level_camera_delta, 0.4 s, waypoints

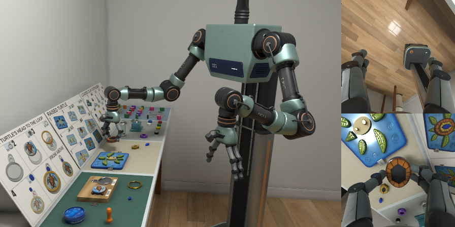R -284 535 1483, 0 100 1, -85 -1 53, 50, tips 0 -34 145, 12 33 147, -12 34 147. L 192 428 934, 0 100 0, -52 0 85, 126, tips 0 75 145, 12 -74 147, -12 -74 147. Base. Camera 615, 1 26 97, 100 -4 0

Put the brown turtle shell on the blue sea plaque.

R509504411500581501485t500509498i500492499m500492499 L500500500 B500500500
